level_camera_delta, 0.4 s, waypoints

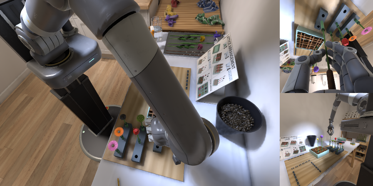R 22 548 226, -22 86 47, -97 -14 -21, 1, tips 0 -13 176, 30 5 177, 0 11 179, -30 9 177. Base. Camera 835, -8 80 59, 100 10 0

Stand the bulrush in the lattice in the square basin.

R499473639501483502499t500505498i500500500m500493498r500500500 B500500500
